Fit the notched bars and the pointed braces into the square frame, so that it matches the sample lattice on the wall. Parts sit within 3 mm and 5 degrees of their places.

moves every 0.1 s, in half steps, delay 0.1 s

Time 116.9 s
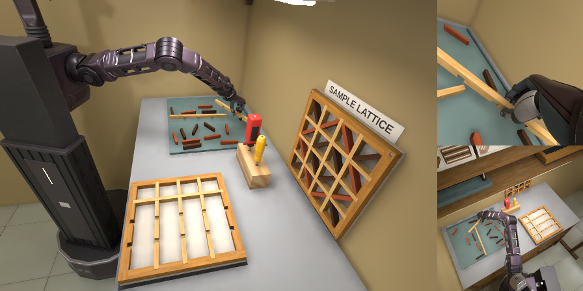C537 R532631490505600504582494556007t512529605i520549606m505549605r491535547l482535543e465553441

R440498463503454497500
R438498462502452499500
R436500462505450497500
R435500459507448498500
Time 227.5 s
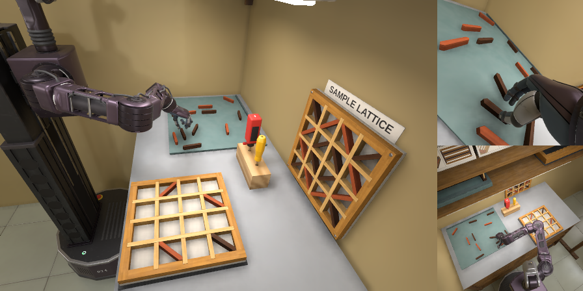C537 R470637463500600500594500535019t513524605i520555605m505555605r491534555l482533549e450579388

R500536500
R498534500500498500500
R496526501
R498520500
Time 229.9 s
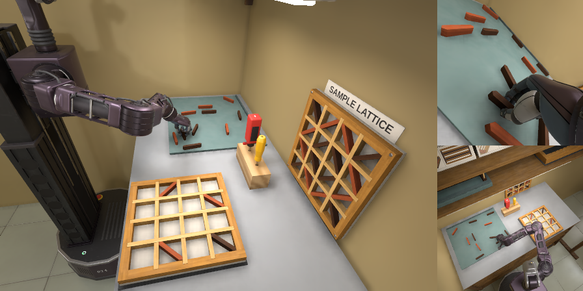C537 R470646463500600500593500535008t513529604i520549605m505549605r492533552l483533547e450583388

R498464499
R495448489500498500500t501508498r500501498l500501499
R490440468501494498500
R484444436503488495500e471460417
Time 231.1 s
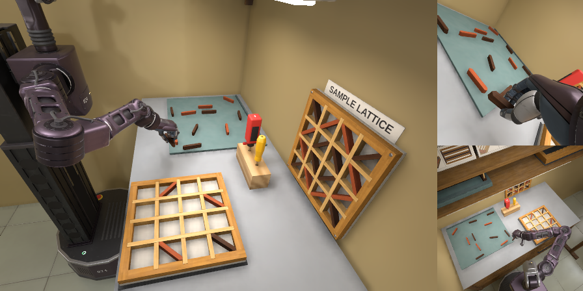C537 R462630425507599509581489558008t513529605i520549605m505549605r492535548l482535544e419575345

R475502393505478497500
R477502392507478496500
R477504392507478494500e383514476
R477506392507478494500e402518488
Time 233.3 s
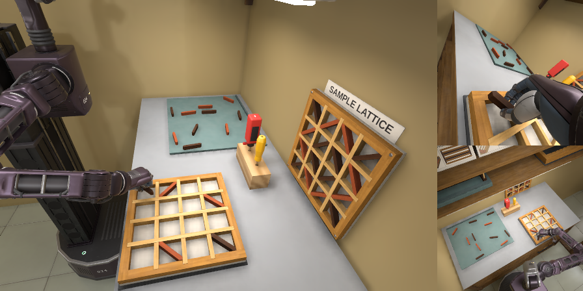C537 R450638373508597524554476580008t513529605i520549605m505549605r492535548l482535544e373583332

R500508502502502500500
R500512500504502499500
R502510500
R500510500
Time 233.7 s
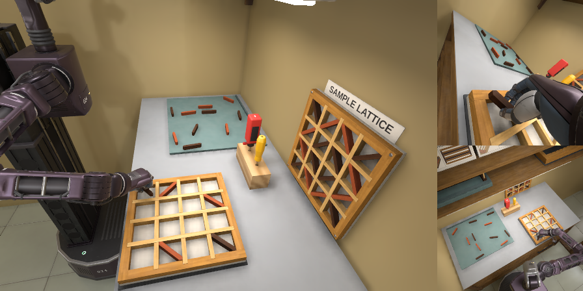C537 R450640373509596525555474580008t514528605i520549605m505548605r492536548l482535544e373584332

R500508502500500498500
R502504501
R506502500499502496500
R504504501496500493500t500509497i498495498m500497498
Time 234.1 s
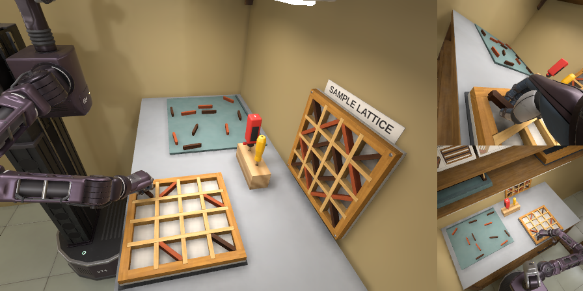C537 R450641373510596526555473579008t514528605i520549605m505548605r492536548l482535544e374584332

R500506502491500490500
R499504502490500494500
R499502502490500501500
R501500504485500508500
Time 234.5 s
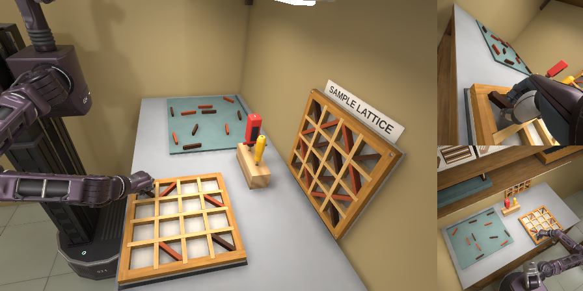C537 R451642373515597521554474580008t513529605i519549605m505549605r492536548l482535544e373584333

R503502505479500514500
R504502507473500517500
R504504507475500517500
R503506505484502510500
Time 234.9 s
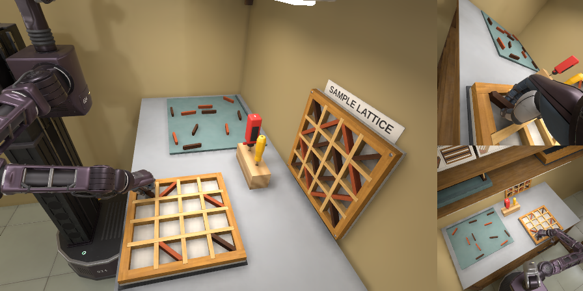C537 R451643373507599509555489583008t513529604i519549605m505550605r492536548l482535544e377580332

R501510504
R499510502498500500500
R499512502
R499510502t501507498m500495498
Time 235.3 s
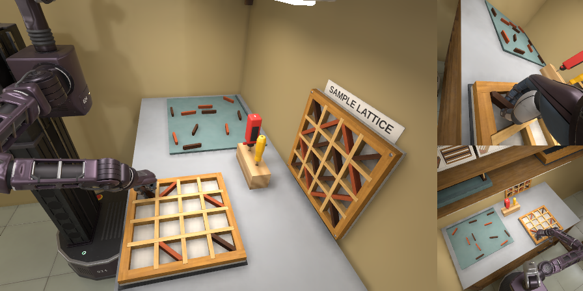C537 R451645373502600502556497583008t513529604i519549605m505550605r492536548l482535544e380579332

hold
R500502502
hold
hold
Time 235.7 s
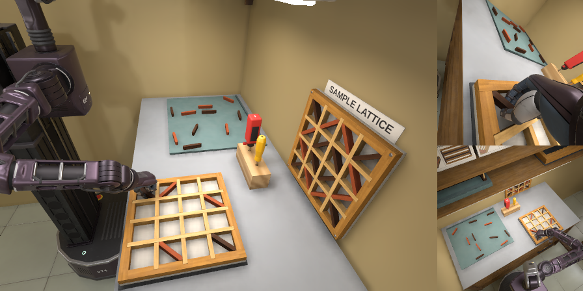C537 R451646373502600502555497583008t513529604i519549605m505549605r492536548l482535544e381579332

Rt500507498i500496499m500496499
Rt500503499i500498499m500498499
Rt500499500i500501500m500501500
Rt500497500i499503500m500503500
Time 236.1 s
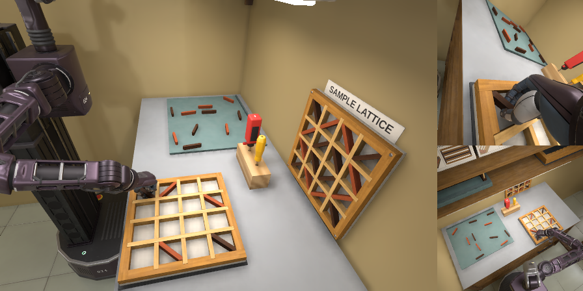C537 R451646373502600502555497583009t513528605i520549605m505549605r492536548l482535544e381579332

Rt500496500i500504500m500504500
hold
Rt500497500i500502500
hold
Rm500502500
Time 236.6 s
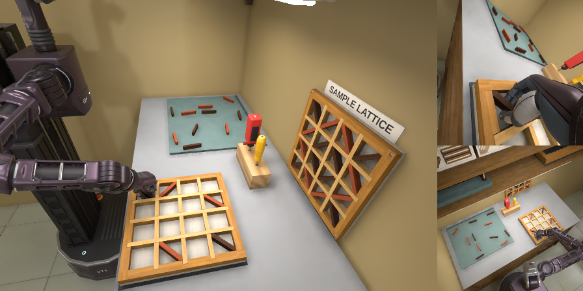C537 R451646373502600502555497583017t513524604i519554605m505553605r492536548l482535544e381579332

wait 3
R500496502
R500488502
R500478502
R502462510r500500501l500500501
R505448519500502500500i500501500r500500503l500499503
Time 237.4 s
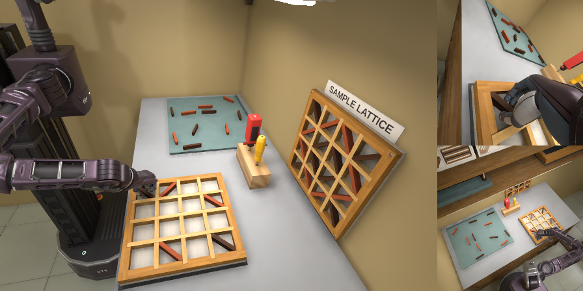C537 R451644373502600502555497583019t513523604i519554605m505555605r492536548l482535544e380579332

R516446547500508500500i501501500r500498505
R526454578500514502500l501498504
R532470601500516502500
R533480611500518500500r500500502
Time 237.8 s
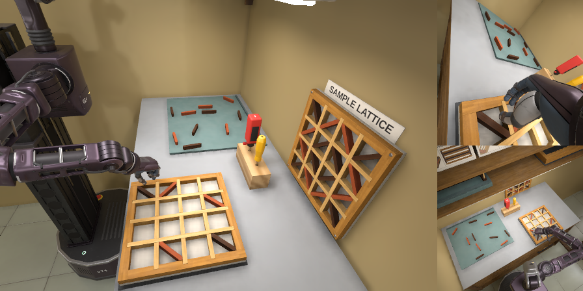C537 R453634381502600502559497580019t513523604i520555605m505555605r492534553l482533547e383577332

R529488614500518500500l500500501
R525492613500518500500r500500502l500500501
R522496612500516500500
R518498613500516500500e607490547
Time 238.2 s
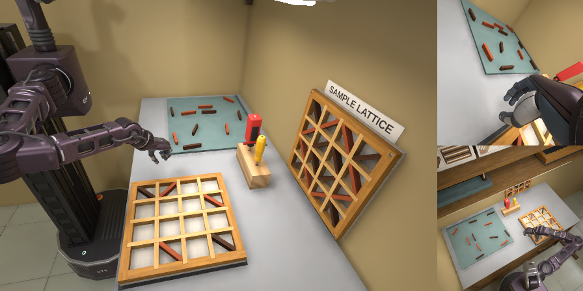C537 R459632403502600501568498573019t513523604i520555605m505555605r492534555l482533549e401576336

R515500616500518500500e612490560
R513498614500518500500e609492571
R509500615502518500500e605500581
R505498616502516500500
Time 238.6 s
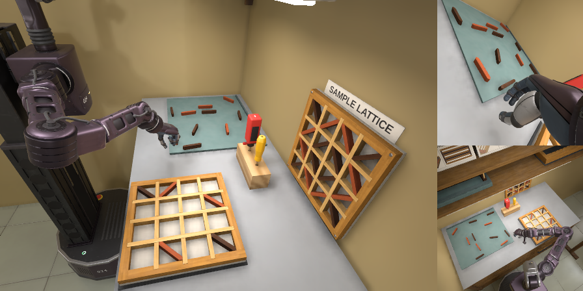C537 R463632425501600500576499565019t513523604i520555605m505555605r492534556l482532550e422574347

R501500615500516500500
R497500616500516500500
R492500615500516500500e571508618
R490498614500516500500e562496620
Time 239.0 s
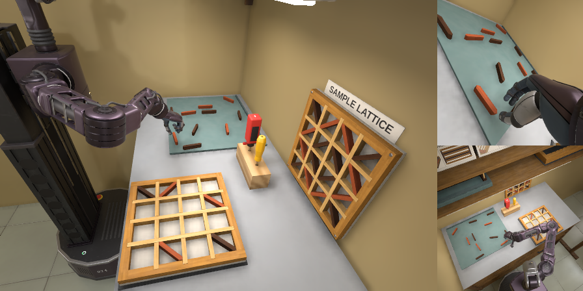C537 R464632448501600500583499556019t513523604i520555605m505555605r492534556l482532550e441576368

R486498615500516500500
R484500614500514500500e537454637
R480498615502514500500e524430644
R477498611500516500500e507426651
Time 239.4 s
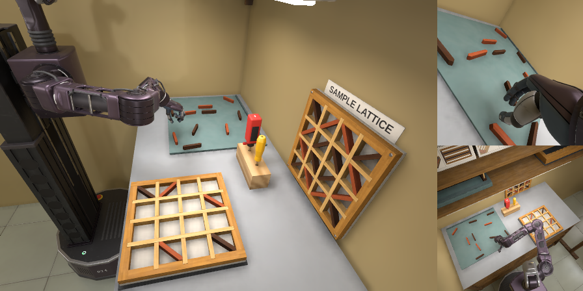C537 R461632470500600500588500547019t513523604i520555605m505555605r492534556l482532550e452573393

R470502611500516500500e492452647
R470500609500514500500
R467504605500514500500
R464506602500514500500e480546600
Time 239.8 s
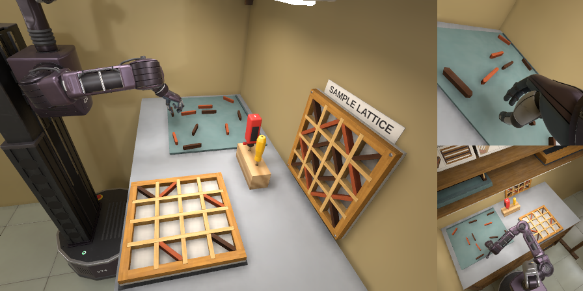C537 R457632492500600500593500537019t513523604i520555605m505555605r492534556l482532550e451562422

R465508589502512500500e478552584
R469512574502510500500e475540572
R478514551502508500500e478520553
R485514531
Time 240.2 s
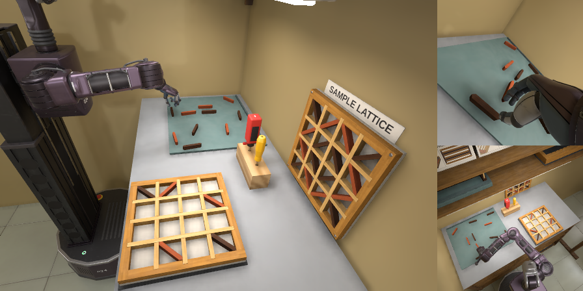C537 R450634510500600500596500529019t513523604i520555605m505555605r492534556l482532550e447571440

R493510512
hold
hold
hold
